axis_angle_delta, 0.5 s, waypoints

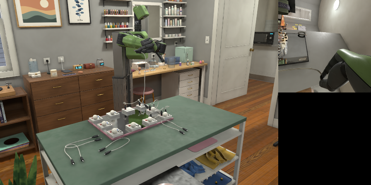R 306 -791 1281, -67 -71 -24, 45 -63 63, 0, tips 14 35 124, 16 57 126, 7 44 66, -10 42 59. Base. Camera 673 -1953 1415, -29 91 -29, 95 30 -2

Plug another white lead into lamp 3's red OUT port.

position: 3.9 3.0 0.5; rotation: 0.27 -0.94 0.22 34.2; gripper: 0.0; thumb: 0.1 0.8 -0.2; index: 0.1 -0.7 -0.2; middle: 0.0 0.0 0.0; ring: 0.0 0.0 0.0
base: 0.0 0.0 0.0
